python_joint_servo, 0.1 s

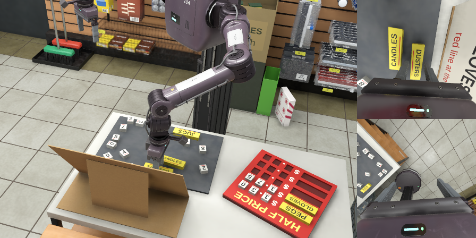R joints -39 142 53 107 -77 36 150, 463 -202 331, 0 0 -100, 0 -100 0, 110. L joints 86 53 -109 80 -68 1 61, 514 351 41, 0 0 -100, 84 55 0, 41. Torso joints 776. Base. Camera 1156 1171 1084, -52 -59 -62, -77 63 5
right.servo_j([-0.675, 2.487, 0.919, 1.866, -1.342, 0.632, 2.624])
right.gripper.move(0.110)
left.servo_j([1.493, 0.920, -1.895, 1.395, -1.182, 0.015, 1.067])
left.gripper.move(0.041)
torso.move(0.776)
base.move(0.000, 0.000, 0.000)

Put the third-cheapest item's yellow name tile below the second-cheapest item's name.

left.servo_j([1.476, 0.911, -1.897, 1.381, -1.164, 0.011, 1.064])
